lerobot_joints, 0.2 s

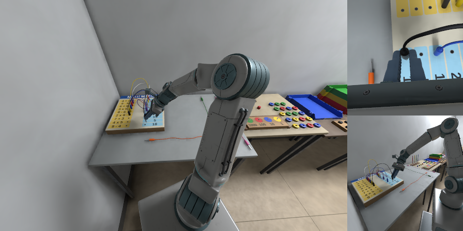R joints 57 23 58 116 30 44 -96, 524 66 114, 21 62 -75, 94 -33 0, 13. Torso joints 370. Base. Head -23 43. Camera 0 117 587, 67 -29 -68, -39 -92 0
{"j1.pos": 57.5, "j2.pos": 23.0, "j3.pos": 57.6, "j4.pos": 115.9, "j5.pos": 30.0, "j6.pos": 43.5, "j7.pos": -95.5, "grip.pos": 11, "t1.pos": 369.9, "forward.pos": 0.0, "left.pos": 0.0, "turn_left.pos": 0.0, "pan.pos": -23.2, "tilt.pos": 42.9}

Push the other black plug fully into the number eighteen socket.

{"j1.pos": 55.3, "j2.pos": 24.0, "j3.pos": 57.1, "j4.pos": 116.2, "j5.pos": 29.7, "j6.pos": 41.4, "j7.pos": -94.6, "grip.pos": 0, "t1.pos": 369.9, "forward.pos": 0.0, "left.pos": 0.0, "turn_left.pos": 0.0, "pan.pos": -23.2, "tilt.pos": 42.9}
